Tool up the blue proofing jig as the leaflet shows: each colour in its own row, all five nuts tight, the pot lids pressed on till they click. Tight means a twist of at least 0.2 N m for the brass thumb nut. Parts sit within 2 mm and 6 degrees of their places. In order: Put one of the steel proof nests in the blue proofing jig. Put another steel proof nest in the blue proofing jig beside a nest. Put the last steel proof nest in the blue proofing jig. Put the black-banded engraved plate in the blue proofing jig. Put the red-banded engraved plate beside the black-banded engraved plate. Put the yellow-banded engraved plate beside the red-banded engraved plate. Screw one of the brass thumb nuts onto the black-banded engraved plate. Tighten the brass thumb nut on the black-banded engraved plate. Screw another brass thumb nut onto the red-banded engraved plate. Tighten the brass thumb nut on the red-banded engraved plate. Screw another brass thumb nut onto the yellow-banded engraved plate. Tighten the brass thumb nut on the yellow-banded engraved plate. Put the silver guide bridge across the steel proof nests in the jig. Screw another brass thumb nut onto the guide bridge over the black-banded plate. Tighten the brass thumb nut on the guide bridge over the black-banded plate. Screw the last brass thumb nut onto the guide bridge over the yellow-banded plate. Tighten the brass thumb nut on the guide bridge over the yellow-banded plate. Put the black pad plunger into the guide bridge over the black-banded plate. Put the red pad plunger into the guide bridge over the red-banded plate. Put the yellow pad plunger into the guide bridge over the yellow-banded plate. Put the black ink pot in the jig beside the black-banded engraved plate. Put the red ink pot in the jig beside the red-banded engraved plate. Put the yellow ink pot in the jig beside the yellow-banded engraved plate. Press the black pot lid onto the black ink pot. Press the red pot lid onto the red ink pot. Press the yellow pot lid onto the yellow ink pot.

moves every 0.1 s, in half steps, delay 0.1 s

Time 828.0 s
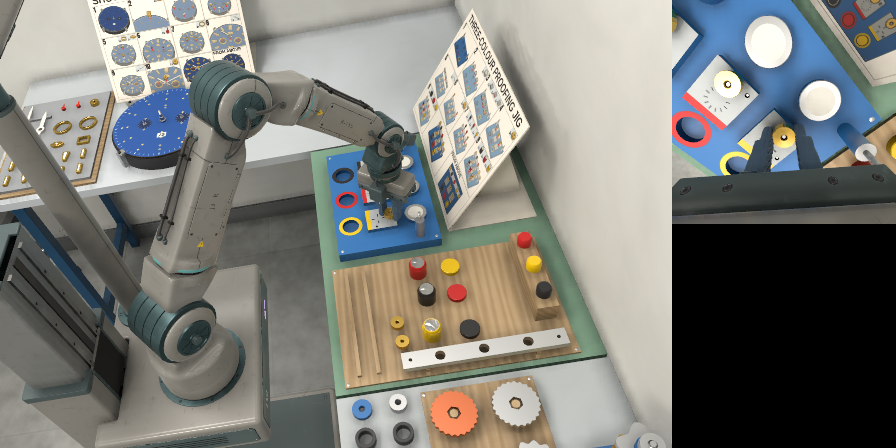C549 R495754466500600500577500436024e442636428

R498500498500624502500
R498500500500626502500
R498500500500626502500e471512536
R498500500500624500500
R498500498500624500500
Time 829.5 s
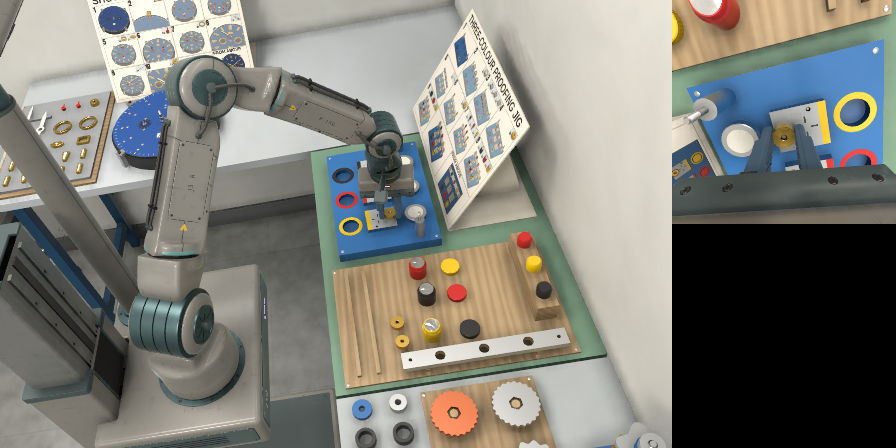C549 R495754466500600500400500505024e426643447

R500500500500558500500
R500500500500524500500
hold
hold
R500500500500504500510
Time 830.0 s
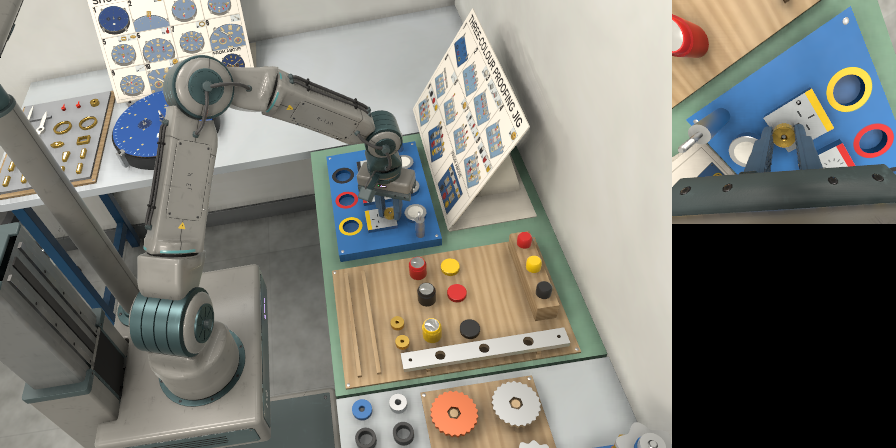C549 R495754466500600499407500538024e424645450

R500500500500504500509
hold
hold
hold
hold
R500470498
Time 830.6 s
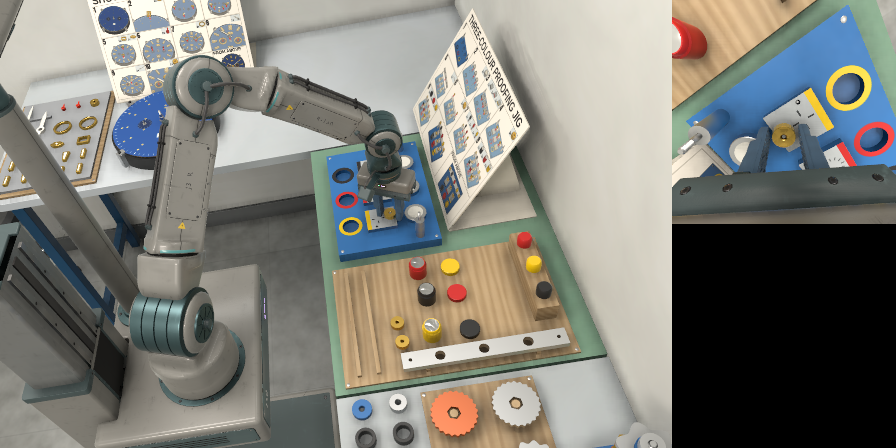C549 R495754466500600499408500540033e424645450

R500440498
R501418494500496500500
R506420485500486500500
R520440458500462500500
R532464428500438500500
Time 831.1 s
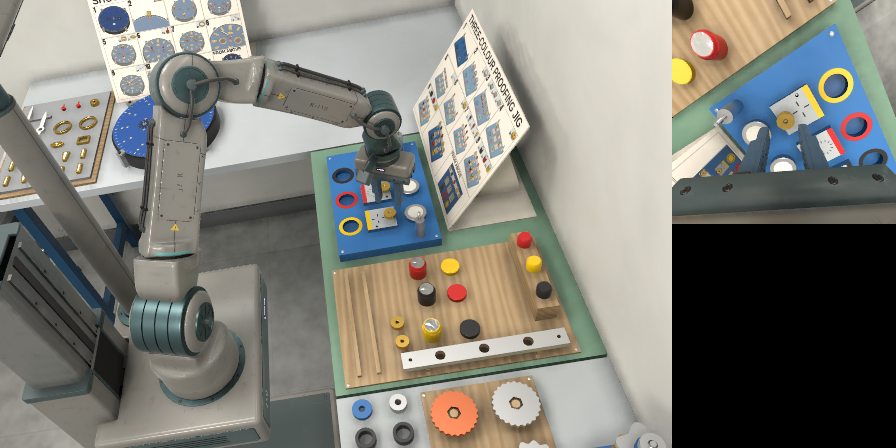C549 R495740465500600500407500536033e421639444

R541488409500420502500
R543500403500412502500
R546506401500410500500
R546506399500410498509e547490450
R546506399500410500500
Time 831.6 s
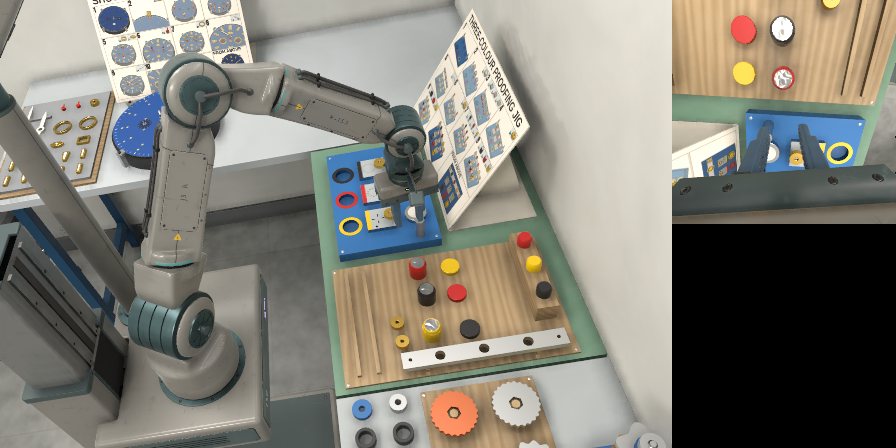C549 R505736443499600500405499468033e431631429

R546508399500410500500
R546508399500410500500
R546508399500412500500
R546512401500418498500
R546520401500426498500
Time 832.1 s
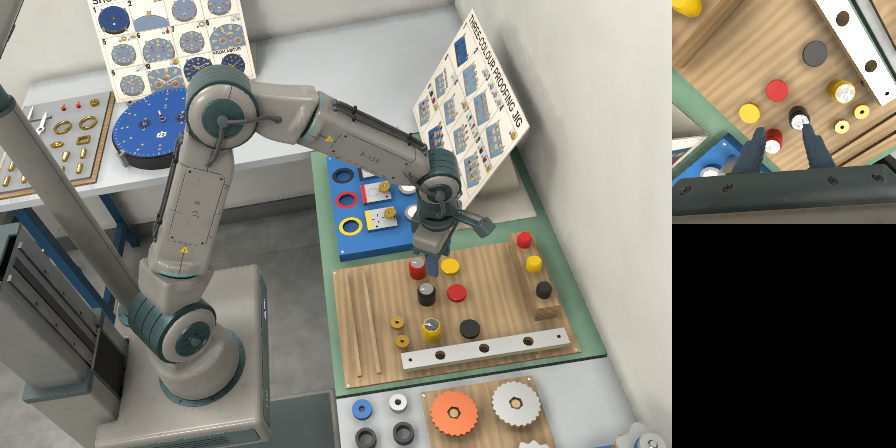C549 R517738417499600500457500410042e444630416

R543528403500440500500
R541536407498454500500
R538542414498470500500
R534542426500482500500
R526534445500490500500
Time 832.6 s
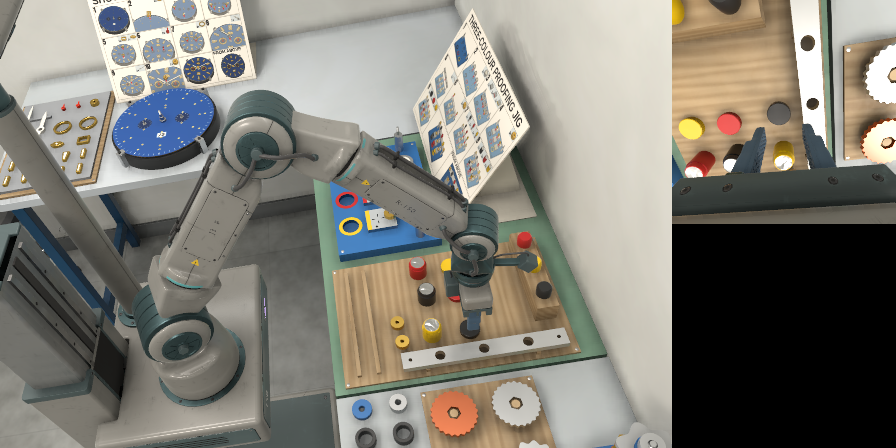C549 R528746392499600500505500400042e457635404

R517524462
R506512483
hold
hold
R500500500
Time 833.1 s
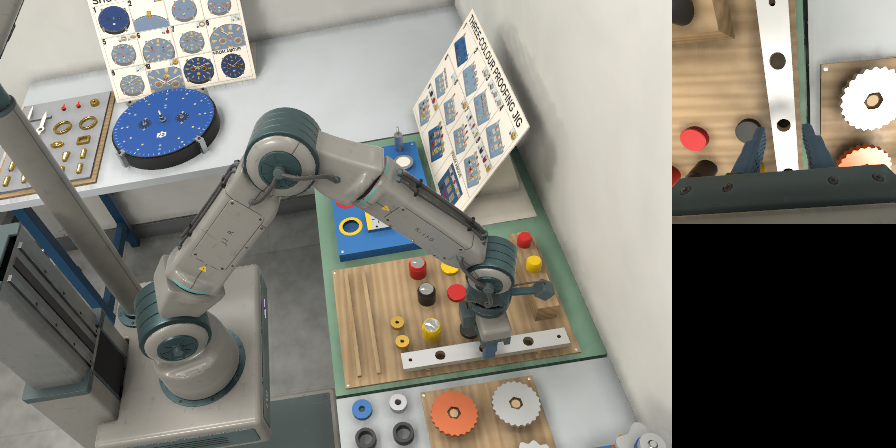C549 R531752383499600500509500400042e463639400

R500504500
R500522500
R500540500e517518508
R500544500
R500534500
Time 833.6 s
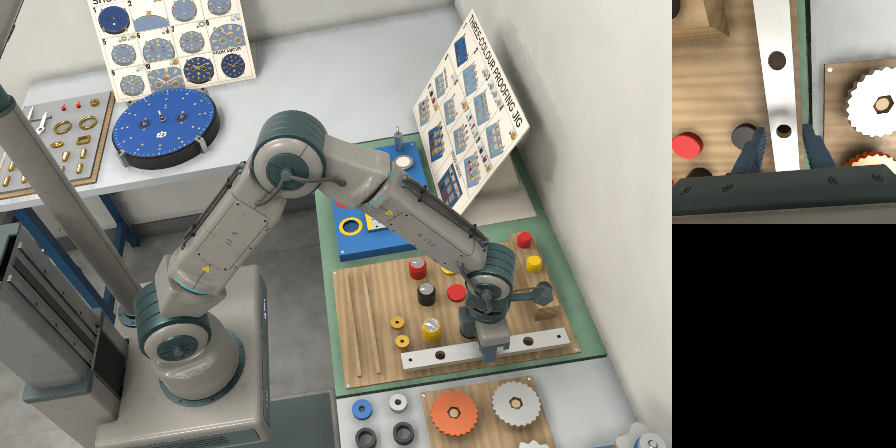C549 R532757383499600500509500400042e465641401

R498518500
hold
hold
R500500500500500500460
R500500500500500500460
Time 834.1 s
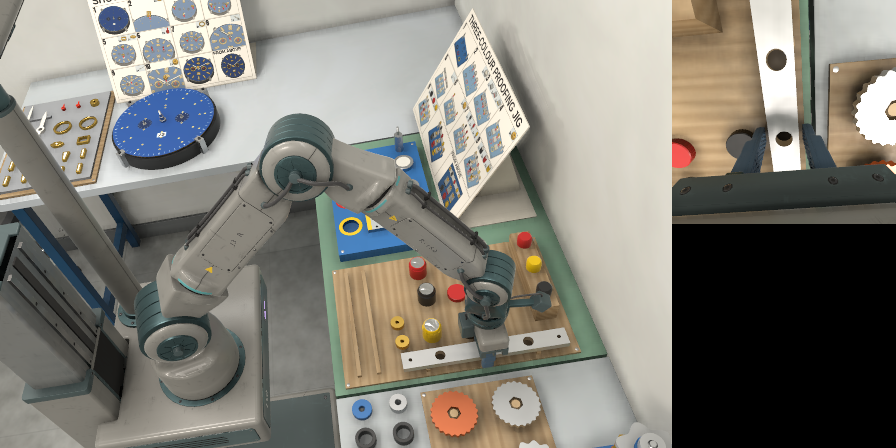C549 R531760384499600500509500400037e468643401

R500500500500500500490
R500500500500500500490
R500500500500500500490
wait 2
R500470500
R499442504500502500500
R496424518500510498500
R489430539500522500500
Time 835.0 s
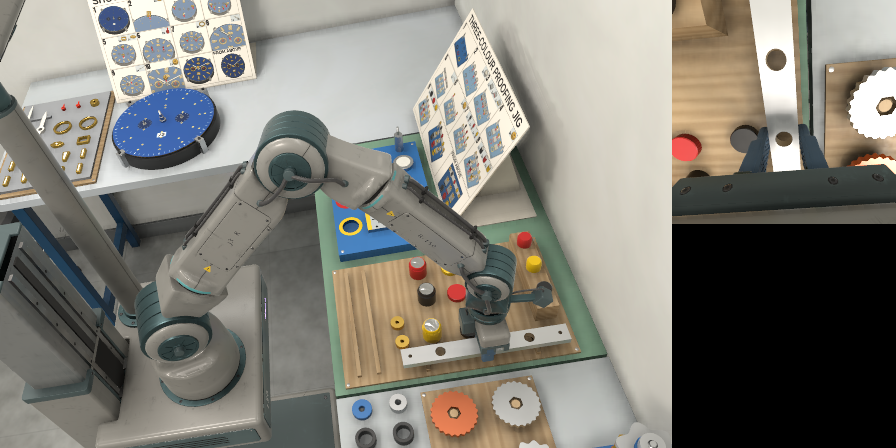C549 R531755384499600500508500400032e465640401

R483448568500536500500
R477466592500548500500
R476476604500554500500
R476476604500556500500e462496559
R474478603502556500500e462498559
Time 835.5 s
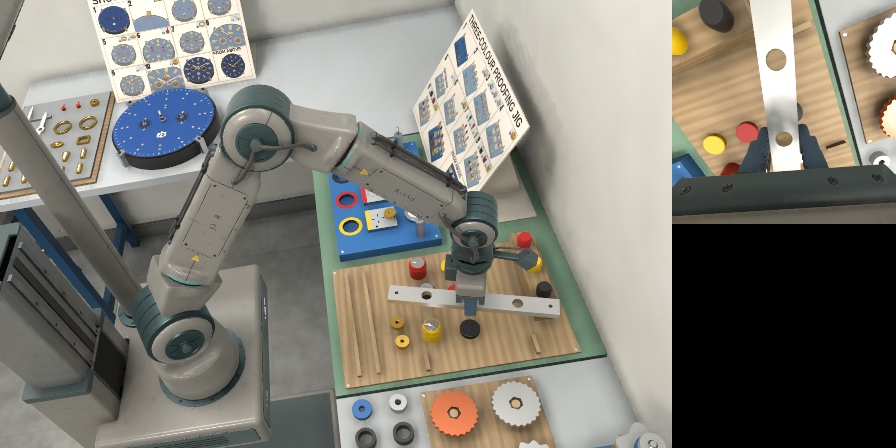C549 R527743402500600499474499403032e454635411

R474478603502556500500
R474478603500556500500
R476476604500556500500
R474476603500556502500
R474478603502556502500
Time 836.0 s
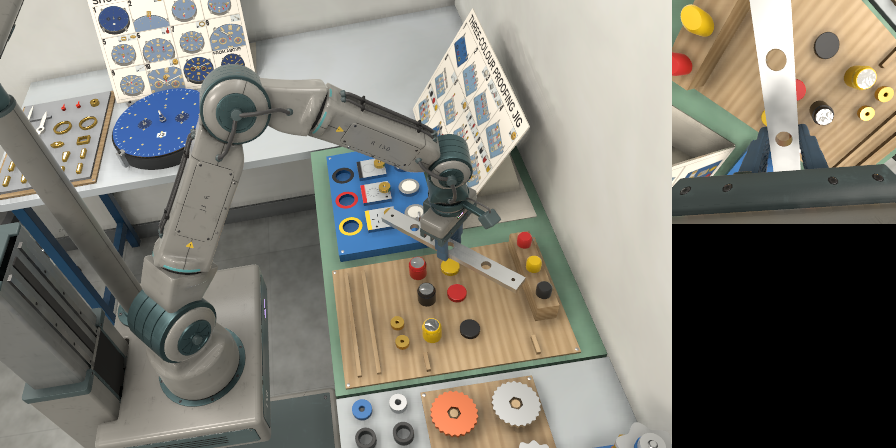C549 R521737429500600499430499429032e444635425

R474478603502554500500
R474480603500554500500
R474486603500548500500
R476494604500542500500e473528553
R474504605500534500500
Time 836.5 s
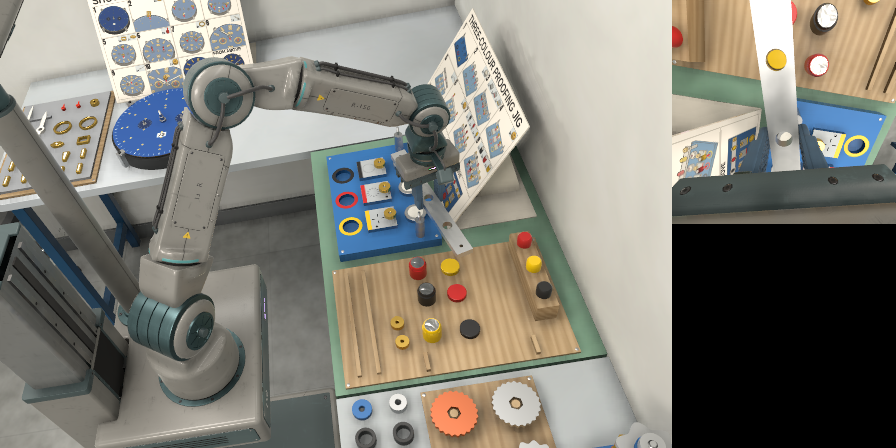C549 R514732456499600500405499470032e436638437

R474510603500526500500
R475518596500518500500
R479522584502510500500
R483520564
R490514541
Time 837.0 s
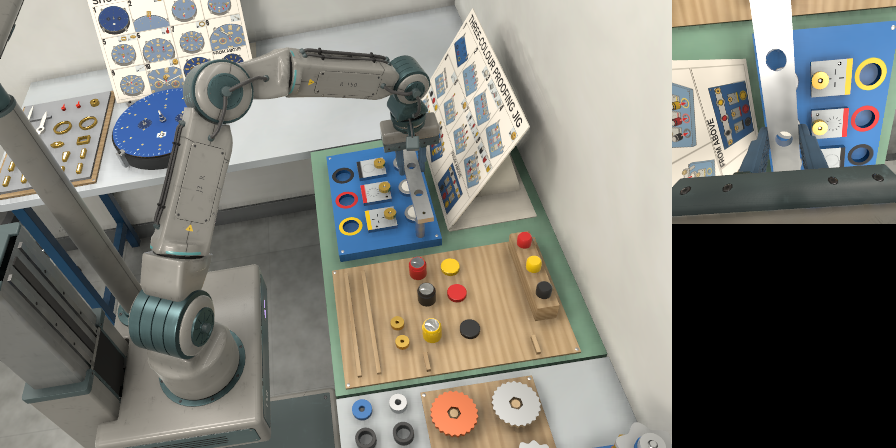C549 R508736482499600499400499491032e432648449

R495506520
hold
hold
hold
hold
R500504498
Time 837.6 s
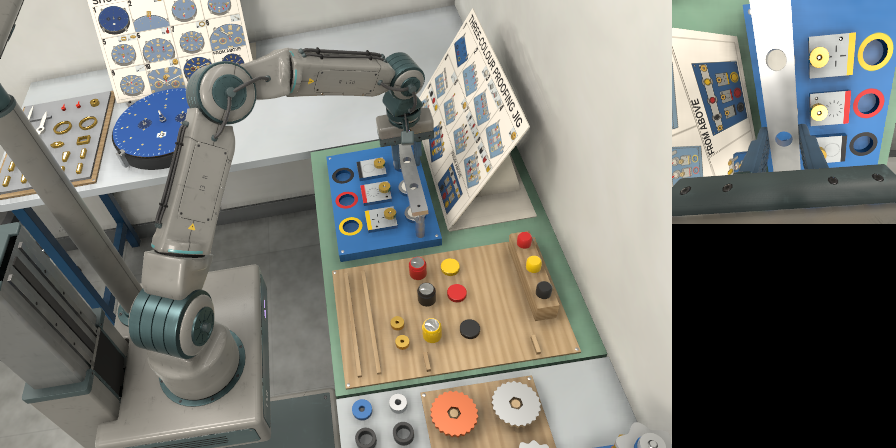C549 R507738487499600500400499491032e432650452

R500512498
R500516500
R500514500
R500514498
R500514498
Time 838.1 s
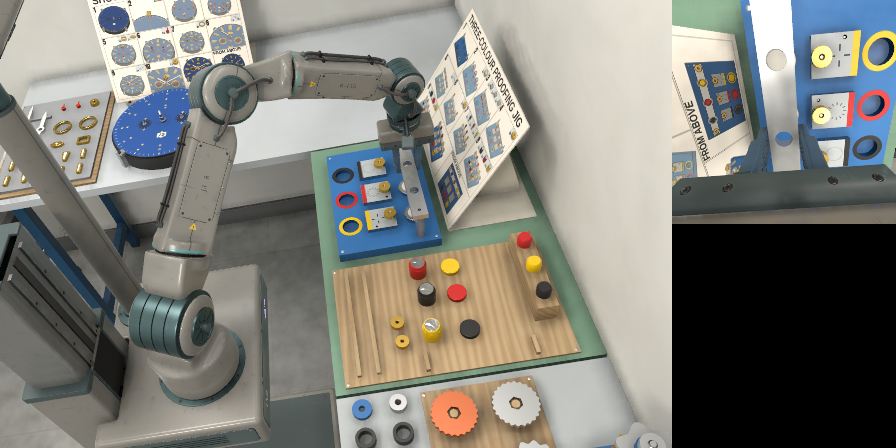C549 R507742487499600500400499491032e432651452

R500510498
R500506498
hold
R500502500
hold
R498502500
R498504500
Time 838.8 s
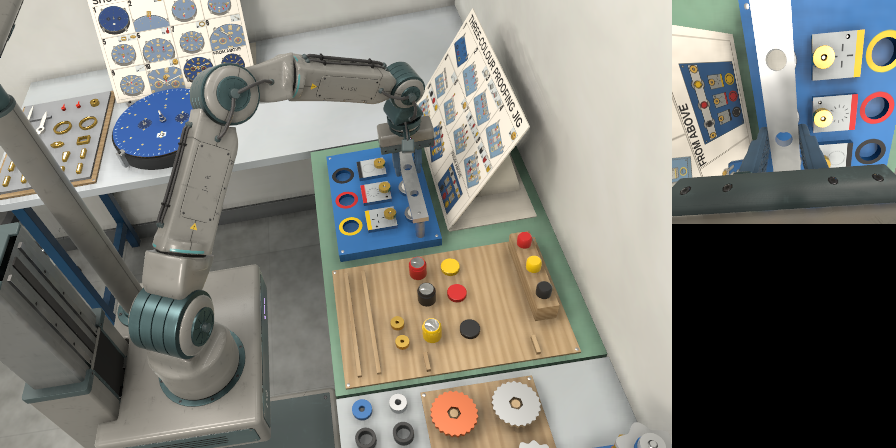C549 R507744487500600500400500491032e433652453

R500506500
hold
hold
R500500500
R500496500
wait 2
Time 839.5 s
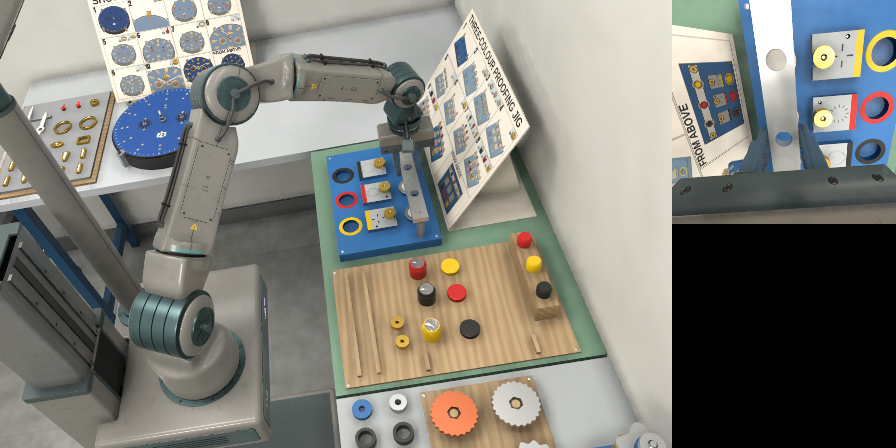C549 R507744487499600500400499491032e433652453

R500498500
R500500500
hold
R498500500
hold
R500502498
hold
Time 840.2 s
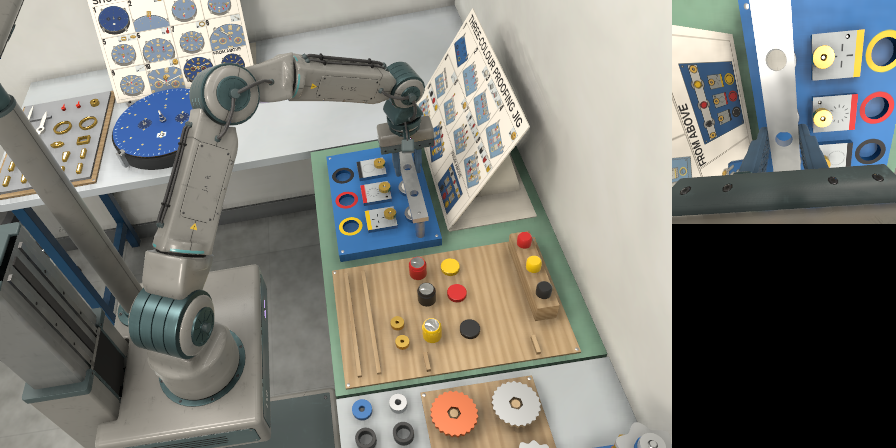C549 R507744487500600500400499491032e433652453

R500504500
hold
hold
R500500500
R500496500
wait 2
R500498500
R498500500
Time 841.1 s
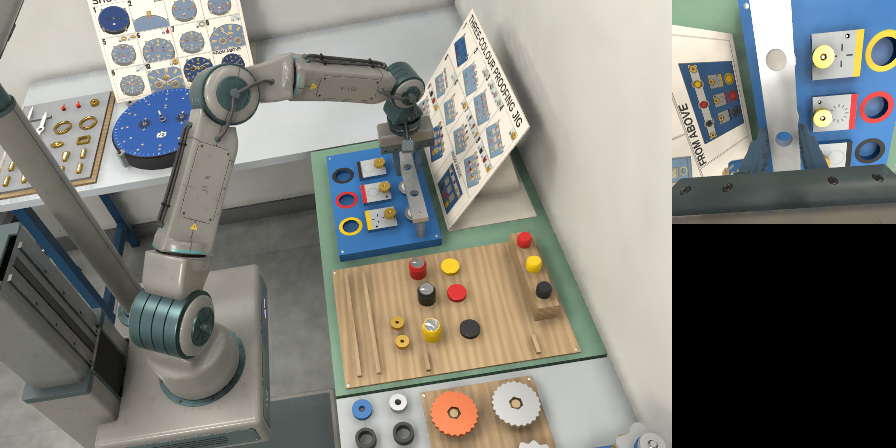C549 R507743487499600500400499491032e433652453

R500502500
R502500498
R502500500
hold
R500500502
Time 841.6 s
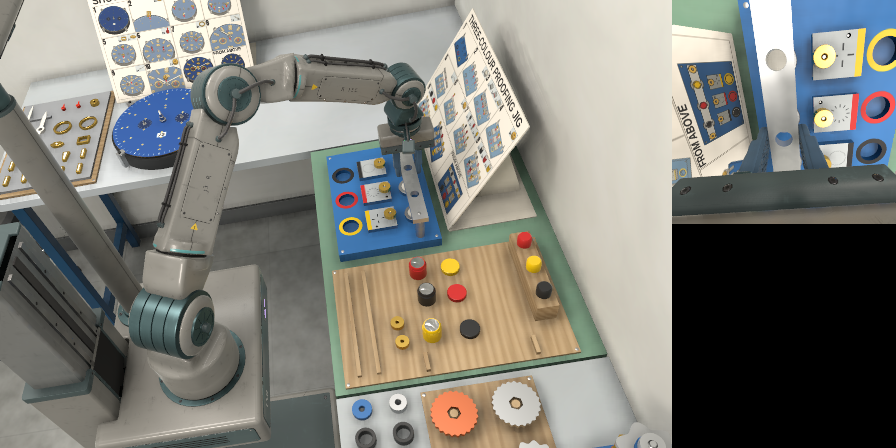C549 R507744487499600500400499491032e433652453

R500500500
hold
hold
hold
R498506498
R498514498
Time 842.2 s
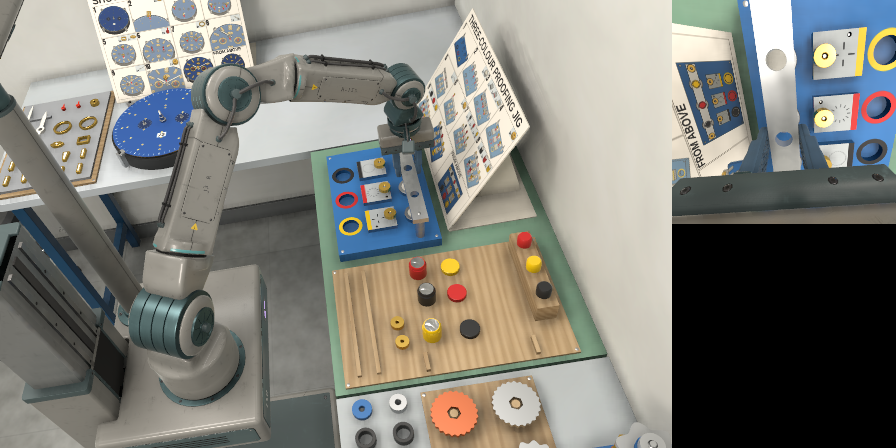C549 R507745488499600500400499491032e433652453

R500512500
hold
hold
R500502500500500500510
R500502500500500500506
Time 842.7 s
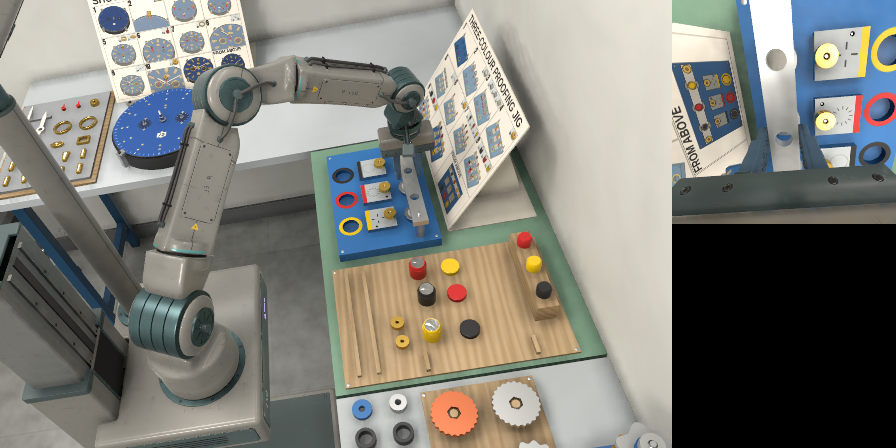C549 R507746487499600500400499491034e433653454

hold
hold
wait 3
R499466496500498500500e491490495
R498438488500490500500
R494440457500458500500
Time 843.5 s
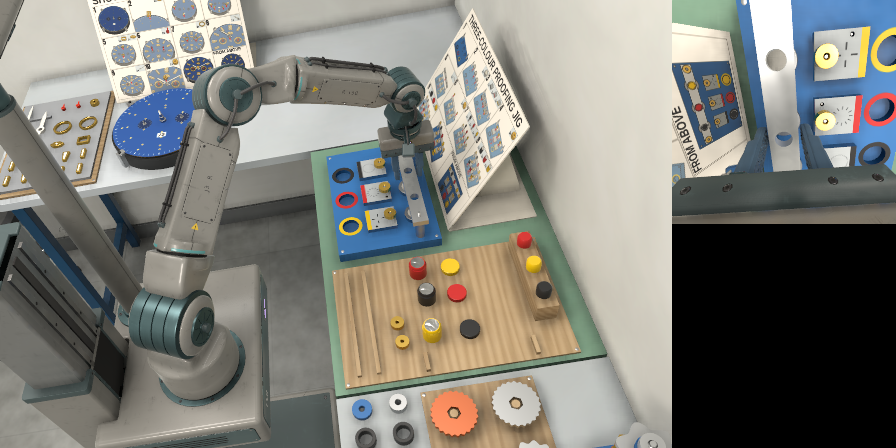C549 R507745487499600500400499491038e433653453

R490468426500426500500
R486490407500410500500
R485500403500406500500
R485504403500404500500
R487506403500402500500
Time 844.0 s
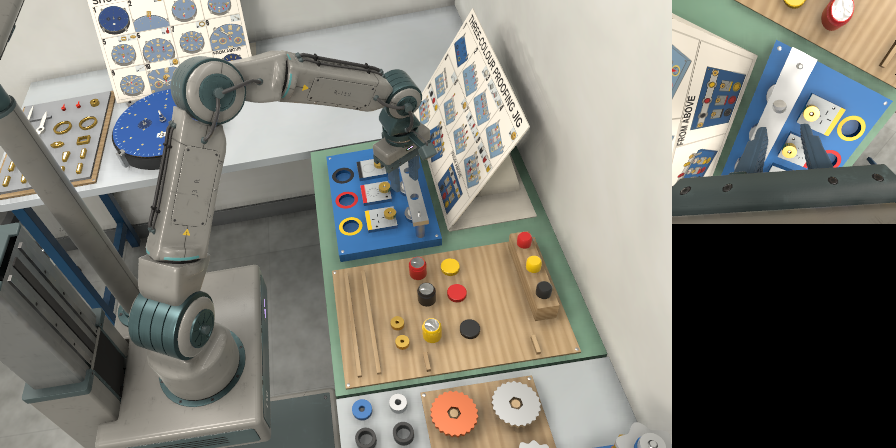C549 R504737470500600500424500435038e431638439

R487506403500402500500
R487506403498404500497e503464436
R487506403498404500497e500468437
R485506403500404500500e500470437
R485510399500406500500
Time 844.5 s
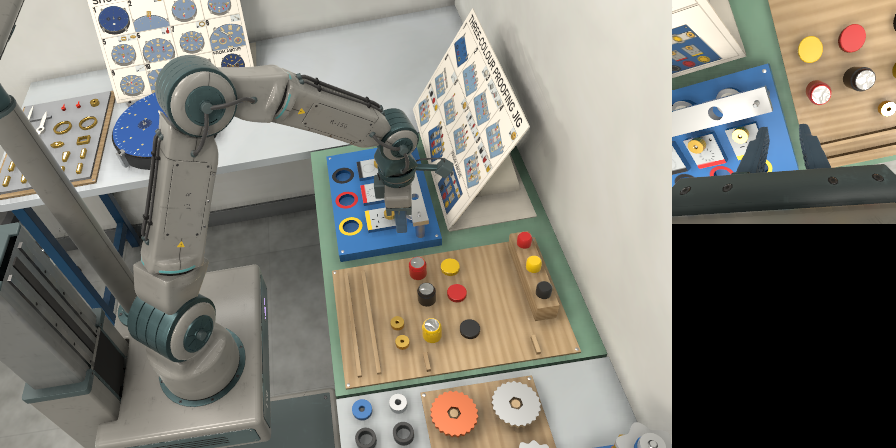C549 R500738445500600500501500400035e433628421

R484516393500408500500
R485526391500420500500
R484534393498434500500
R485542401498454500500
R486546411500470500500
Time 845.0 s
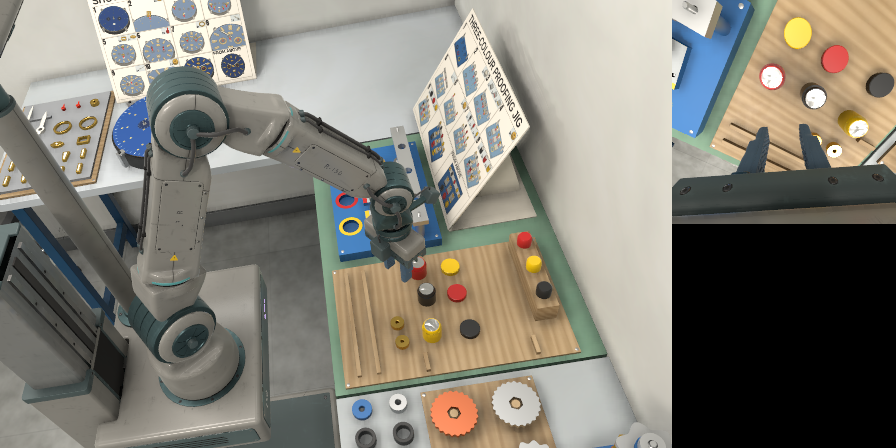C549 R496744417500600500568500427035e434623406

R491538432500486500500
R494528455498494500500
R497514479
hold
hold
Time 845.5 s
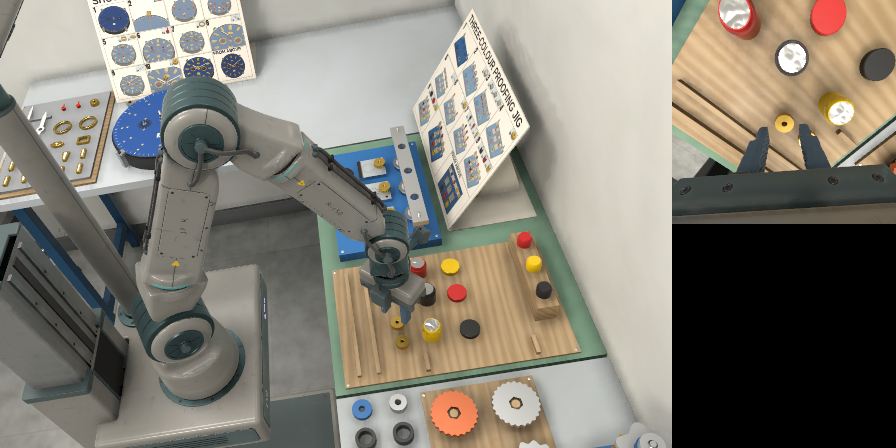C549 R493752402500600500578500438035e439624401

R498500500
R500504500
R500522500
R500540500
R500544500
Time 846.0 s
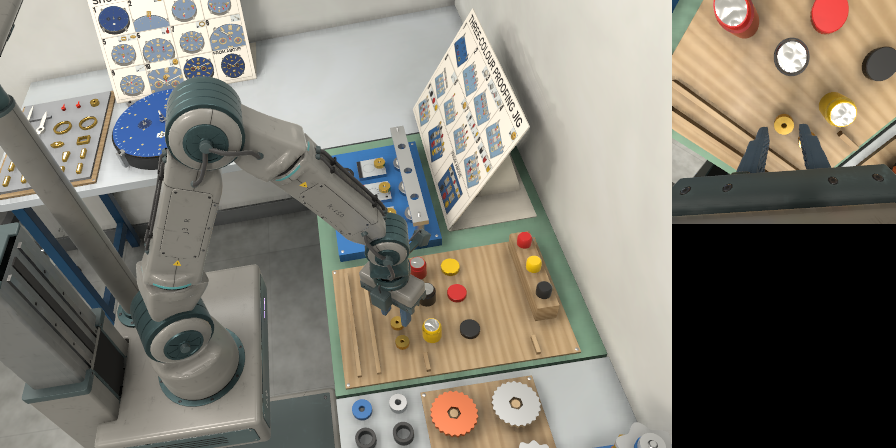C549 R493755402500600499578500438035e440624402

R500534500
R500518500
R500508500
hold
hold
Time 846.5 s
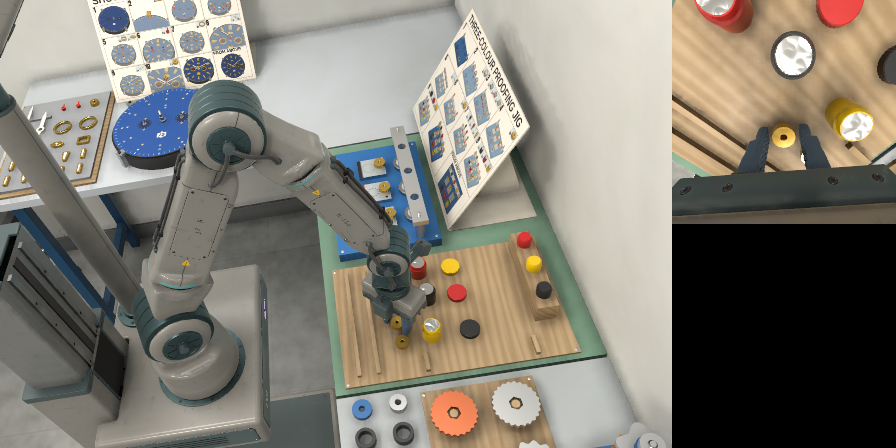C549 R493761402500600499578500438035e446628403

R500498500500500500465
hold
hold
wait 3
R501470508500494500500
R501440520502486500500
